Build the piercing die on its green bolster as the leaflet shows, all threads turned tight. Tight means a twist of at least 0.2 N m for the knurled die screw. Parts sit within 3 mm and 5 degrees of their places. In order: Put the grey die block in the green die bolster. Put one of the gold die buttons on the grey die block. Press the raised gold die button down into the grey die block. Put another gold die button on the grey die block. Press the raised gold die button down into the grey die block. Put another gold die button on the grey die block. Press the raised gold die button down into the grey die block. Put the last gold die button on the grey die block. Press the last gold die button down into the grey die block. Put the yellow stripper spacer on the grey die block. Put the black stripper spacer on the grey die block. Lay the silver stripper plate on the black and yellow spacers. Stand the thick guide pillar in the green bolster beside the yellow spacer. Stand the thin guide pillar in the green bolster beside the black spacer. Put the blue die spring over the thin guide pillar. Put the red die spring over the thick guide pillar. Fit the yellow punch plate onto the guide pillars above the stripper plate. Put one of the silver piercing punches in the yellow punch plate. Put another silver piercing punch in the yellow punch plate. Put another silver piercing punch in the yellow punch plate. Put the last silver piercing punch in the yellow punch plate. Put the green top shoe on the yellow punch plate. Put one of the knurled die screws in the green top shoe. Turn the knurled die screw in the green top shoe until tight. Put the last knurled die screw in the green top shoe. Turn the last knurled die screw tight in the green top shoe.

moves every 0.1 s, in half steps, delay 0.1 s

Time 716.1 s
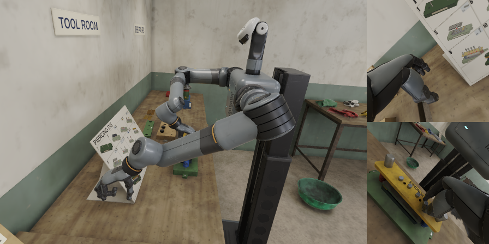C523 R512630492507600501597493522002t517533623i525559625m506545563r486543556e502557564 L451633398500600501600500495065t517494623i527413625m506413625r487460566e550542367

Rt501497500i500502500
Rt501495500i500503500
hold
Rt500495500
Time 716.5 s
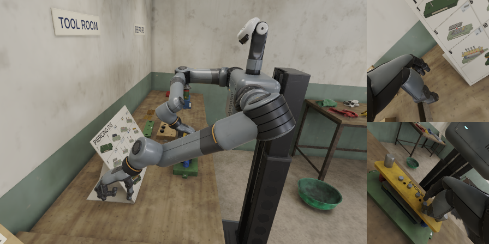C523 R512630492507600501597493522006t517530623i525561625m506545563r486543556e502557564 L451633398500600501600500495065t517494623i527413625m506413625r487460566e550542367

hold
hold
R500496500
R500492500
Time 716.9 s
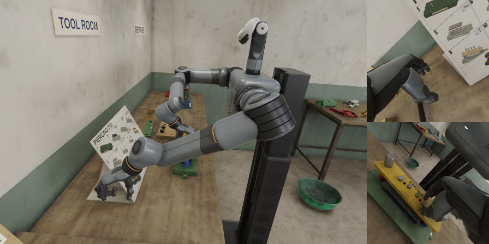C523 R512630492507600501597493522011t518527623i525563625m506545563r486543556e502557564 L451633398500600501600500495065t517494623i527413625m506413625r487460566e550542367

Rt500501501i500501500m500499503r500499503
Ri500502500m500500506r500499505
Rm500500506r500499505
Rt499501500m500500506r500499505
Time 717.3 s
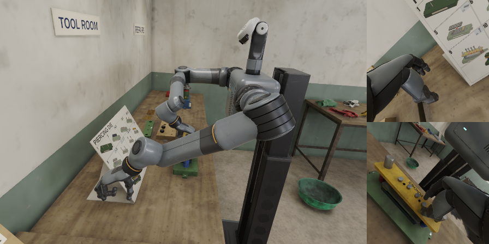C523 R512629492507600501597493522011t517526623i525564625m506544565r486543557e502556564 L451633398500600501600500495065t517494623i527413625m506413625r487460566e550542367

R500496500t499496500i500505500m500500505r500499505
R500484500t500491500i501510500m500499505r500499504
R500468500500502500500t500486500i501515500r500499503
R501450501500510500500t500483500i502517500r500499502
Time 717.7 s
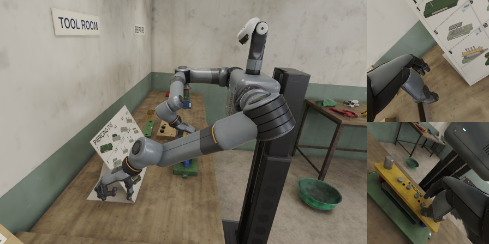C523 R512628492507600501597493522017t517524624i526569625m506544573r487541565e502556564 L451633398500600501600500495065t517494623i527413625m506413625r487460566e550542367

R501438501500518500500t500483500i502516500e506466523
R499434501500528500500e509464528
R500436500500534500500e515462537
R501438501500538500500
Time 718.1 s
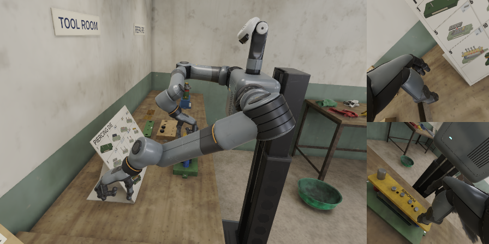C523 R512615492507600500599493509045t517505624i527589625m506543575r487540567e503549569 L451633398500600501600500495065t517494623i527413625m506413625r487460566e550542367

R501438501501538501500
R501440501500538500500
R500440503500538500500
R497446506500536500500
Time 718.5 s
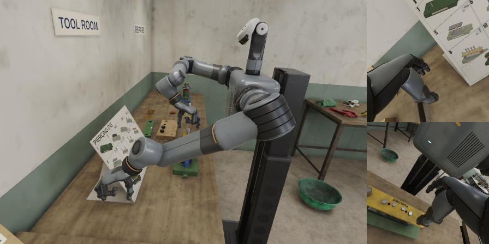C523 R512604492506600498599494485048t517502624i527590625m506543575r487540567e507542577 L451633398500600501600500495065t517494623i527413625m506413625r487460566e550542367

R492460511500538500500e529470539
R485484524500538500500
R478504537500538500500
R474518544500536500500
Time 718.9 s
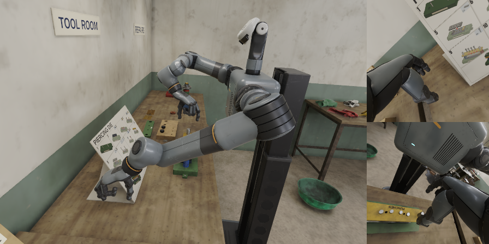C523 R510594495504600497589494454048t517502624i527590625m506543575r487540567e514537586 L451632398500600501600500495065t517494623i527413625m506413625r487460566e550542367

R470524549501536501500
R470526549501538501500
R471526547500538500500e546500545
R471526547500536500500e543494536
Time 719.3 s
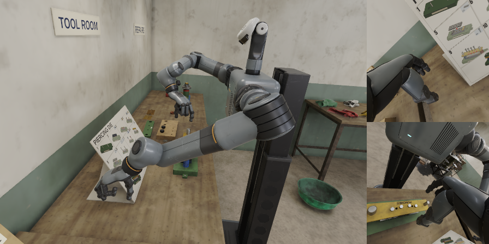C523 R505598503503600496575495434048t517502624i527590625m506543575r487540567e523538597 L451633398500600501600500495065t517494623i527413625m506413625r487460566e550542367

R471526547501536501500e543498533
R471526547501538501500e543500530
R471524547501538501500
R470524549501536501500
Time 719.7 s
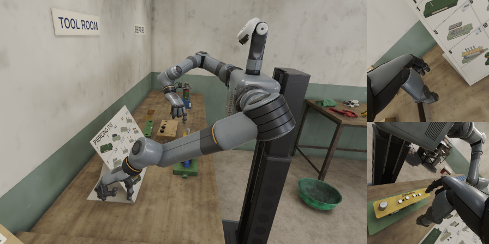C523 R498604515502600495551495414048t517502624i527590625m506543575r487540567e532537605 L451633398500600501600500495065t517494623i527413625m506413625r487460566e550542367

R471526547500536500500
R471526547500538500500
R470524549501538501500
R471526547501538501500
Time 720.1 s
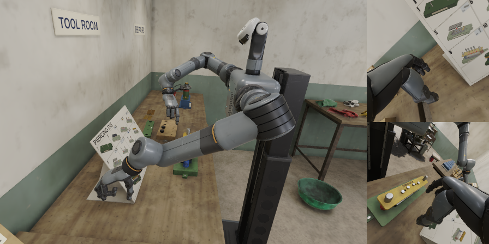C523 R491610525500600495525495403048t517502624i527590625m506543575r487540567e540538610 L451633398500600501600500495065t517494623i527413625m506413625r487460566e550542367

R470526546501538501500
R470524546501538501500
R470524549501536499500
R471526547501536499500
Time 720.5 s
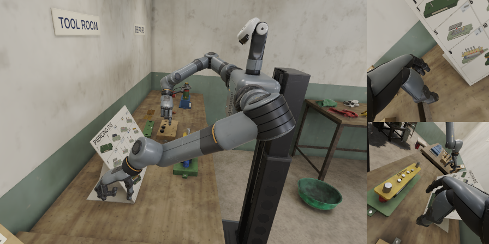C523 R484615535499600496497496400048t517502624i527590625m506543575r487540567e547539613 L451633398500600501600500495065t517494623i527413625m506413625r487460566e550542367

R471526547501538501500e521496507
R470524549501538501500e516496504
R470524549501538501500e511500503
R470526546501538501500e513502504
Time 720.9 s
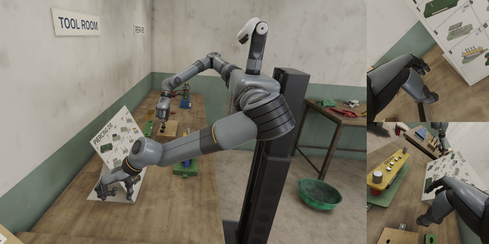C523 R477620545498600497470497405048t517502624i527590625m506543575r487540567e551538615 L451632398500600501600500495065t517494623i527413625m506413625r487460566e550542367

R470526546500538500500e509502503
R471526547500538500500
R470524549503538500500
R471524547503536500500
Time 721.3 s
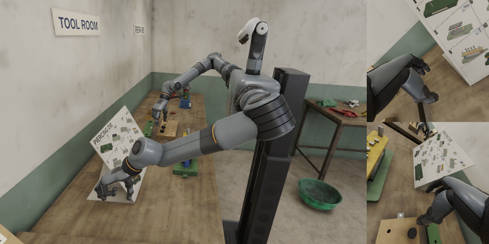C523 R471626555498600497444497417048t517502624i527590625m506543575r487540567e553539615 L451633398500600501600500495065t517494623i527413625m506413625r487460566e550542367

R470526546500536500500
R470526546500538500500
R470526549500538500500
R470524549501538501500
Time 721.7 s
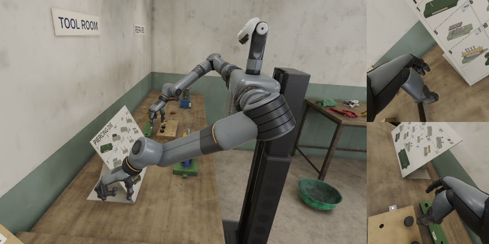C523 R464631565499600498424498436048t517502624i527590625m506543575r487540567e553541616 L451633398500600501600500495065t517494623i527413625m506413625r487460566e550542367

R470526549501538501500
R470524546500538500500
R470524549500538500500
R470526549500538500500
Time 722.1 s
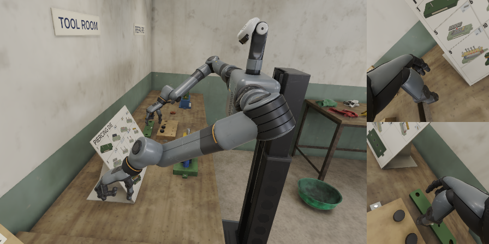C523 R458636574498600499410498456048t517502624i527590625m506543575r487540567e552545616 L451633398500600501600500495065t517494623i527413625m506413625r487460566e550542367

R470526546500538500500
R471526544500536500500
R477526539500530500500
R482522527500522500500
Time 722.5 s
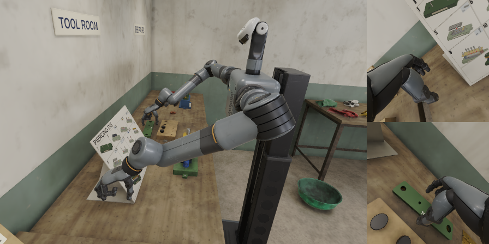C523 R451642584499600499402499482048t517502624i527590625m506543575r487540567e550552616 L451633398500600501600500495065t517494623i527413625m506413625r487460566e550542367

R490518516501514501500
hold
hold
R500498500
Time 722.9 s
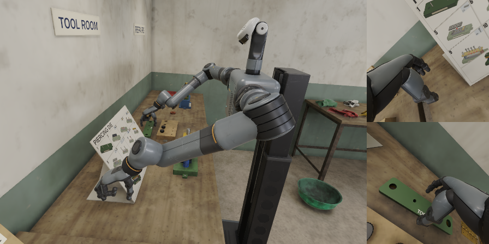C523 R448646589499600499400499497048t517502624i527590625m506543575r487540567e548556615 L451633398500600501600500495065t517494623i527413625m506413625r487460566e550542367

hold
Ri500501500
Rt500497500i500504500m500501508r500499503
Rt500492500i501510500m500509528r501498518
Rt500488499i501510500m500535546r499519545
Rt500488498i501511499m500557540r496552551
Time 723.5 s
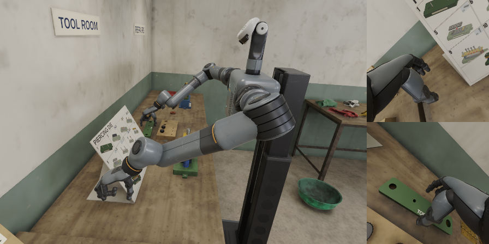C523 R448646589499600500400499497054t517499624i528595625m506544585r487538572e548556615 L451633398500600501600500495065t517494623i527413625m506413625r487460566e550542367

Ri501507498m500547522r495566534
Rm500529504r496550510
Rm500515499r498521499
Rr499508499
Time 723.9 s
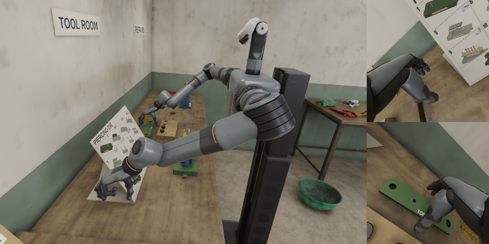C523 R448646589499600500400499497095t517488622i529604624m506596625r483592623e548556615 L451633398500600501600500495065t517494623i527413625m506413625r487460566e550542367

R500502500t500504501i500498500m500494500r500496500
R500508500t500509502i499492500m500487500r501490500
R500516500500500497500t500510501i499490499
R500528500t500508501i499493499m500495500r500497499
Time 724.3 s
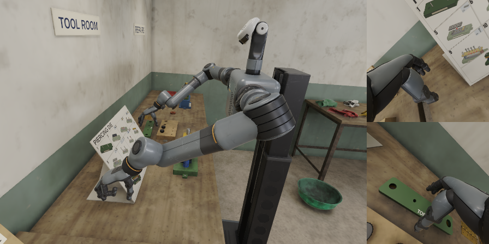C523 R448647589499600500400499497095t517489622i528600626m506601625r482602622e548556615 L451633398500600501600500495065t517494623i527413625m506413625r487460566e550542367

R500534500t500505500i500500499m500497500r500496500
R501530499i500499500m500499500
R500518500t500504500i500497500m500499500
R500508500t500501500i500499500r500499500
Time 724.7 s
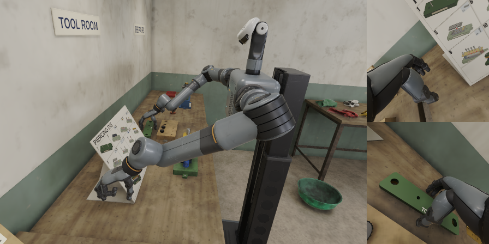C523 R448653589500600500400500497076t517499624i528592625m506592624r483593621e546560615 L451633398500600501600500495065t517494623i527413625m506413625r487460566e550542367

Rt500502500i500499500m500499500r500499500
Ri500501500
hold
Rt500504500i500496500m500496500r500497500
Rt500505500m500495500r500496500
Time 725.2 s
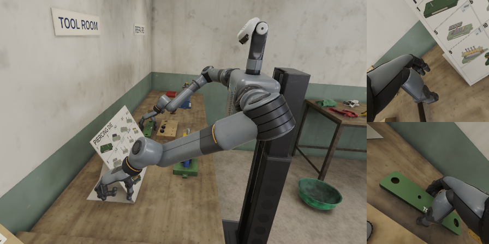C523 R448654589500600500400500497072t517502624i528591625m506591624r483591621e546561614 L451633398500600501600500495065t517494623i527413625m506413625r487460566e550542367

Ri500495500m500495500r500496500
Rt500504500i500495500m500495500r500496500
Rt500504500i500495500m500495500r500496500
Rt500504500i500495500m500495500r500496500
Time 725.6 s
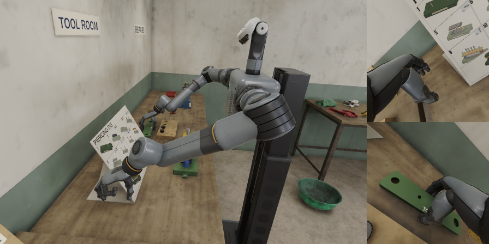C523 R448654589500600500400500497061t517507624i527584625m506585624r484586621e546561614 L451633398500600501600500495065t517494623i527413625m506413625r487460566e550542367

Rt500504500i500495500m500495500r500495500
Rt500504500i500495500m500495500r500495500
Rt500504500i500501500m500501500r500495500
Rt500513499i500493499m500497499r501494500
Rt502531494i499483497m500491498r500496499
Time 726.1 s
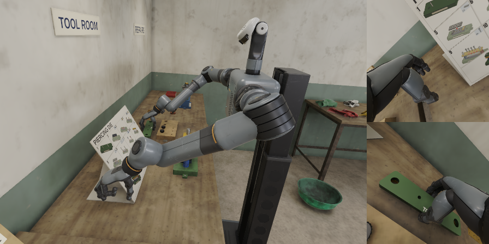C523 R448654589500600500400500497053t517511624i527580625m506580625r484581621e546561614 L451633398500600501600500495065t517494623i527413625m506413625r487460566e550542367

Rt504546486i498473494m500485497r500493499
R500496500t504546485
R501488501t505547484i498471493m500483496
R501472499r501492499e503476503
R501448490
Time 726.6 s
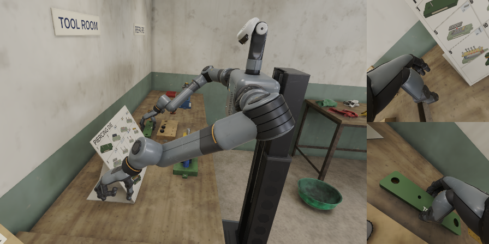C523 R448654589501600499400501497049t517514624i526579625m506580625r484580621e546561615 L451633398500600500600500495065t517494623i527413625m506413625r487460566e550542367

R501422479t505548483i498472493m500484496
R508404463
R512400450
R513404443500502500500
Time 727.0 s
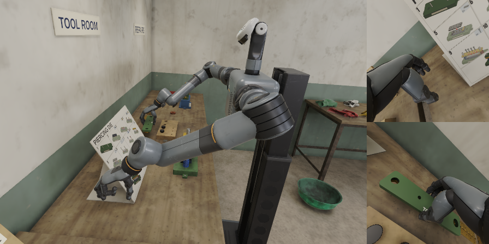C523 R449642585500600499400500497049t517513624i526579625m506579625r485579621e549553616 L451633399500600500600500495065t517494623i527413625m506413625r487460566e550542367

R515410442
R515410439500502500500
R515408439
R516412440
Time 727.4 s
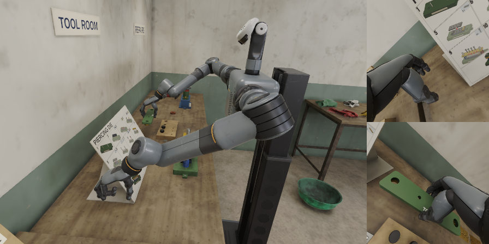C523 R452623572500600499400500499049t517513624i526579625m506579625r485579621e552546616 L451633399500600500600500495065t517494623i527413625m506413625r487460566e550542367

R513418446501502501500e497472494
R512432456e493478493
R509450470e494486494
R505474486e496494496
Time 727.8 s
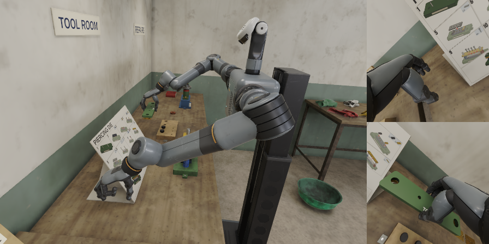C523 R455608562500600500400500500049t517513624i526579625m506579625r485579621e552541615 L451633398500600500600500495065t517494623i527413625m506413625r487460566e550542367

Re497498497
hold
hold
hold
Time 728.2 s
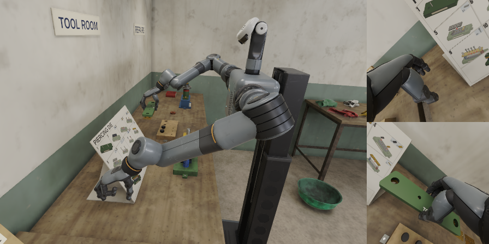C523 R455607561500600500400500500049t517513624i526579625m506579625r485579621e552541615 L451633399500600500600500495065t517494623i527413625m506413625r487460566e550542367

hold
R504486496
hold
Rt506548483
hold
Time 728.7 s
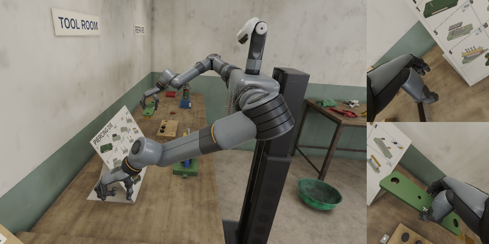C523 R455607560500600499400500500049t517513624i526579625m506579625r485579621e552541615 L451633399500600500600500495065t517494623i527413625m506413625r487460566e550542367

hold
B498500500
B489500500
B474500500
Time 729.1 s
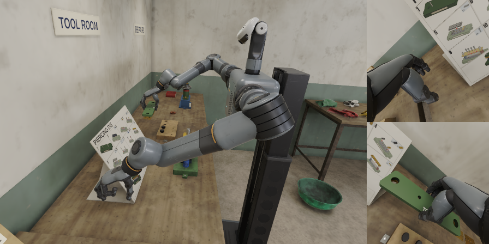C523 R456607560500600499400500500049t517513624i526579625m506579625r485579621e552541615 L451633399501600500600499495065t517494623i527413625m506413625r487460566e551542367

B459500500
B448500500
R520482497 B442500500
B441500499
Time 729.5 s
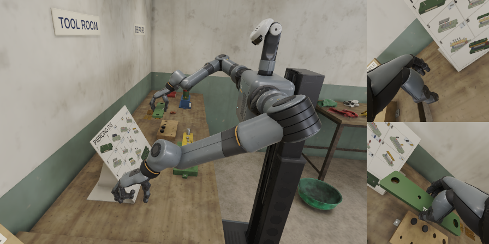C523 R474607559500600499400500500049t517513624i526579625m506579625r485579621e567541614 L469633397501600500600499495065t517494623i527413625m506413625r487460566e566542366

B444500499
B452500499
B463500500
B477500500
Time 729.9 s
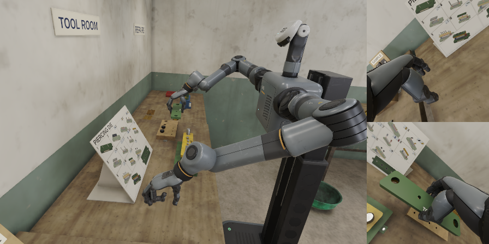C523 R497607557499600500400499500049t517513624i526579625m506579625r485579621e591541612 L492632395500600500600500495065t517494623i527413625m506413625r487460566e589542364

hold
hold
hold
hold
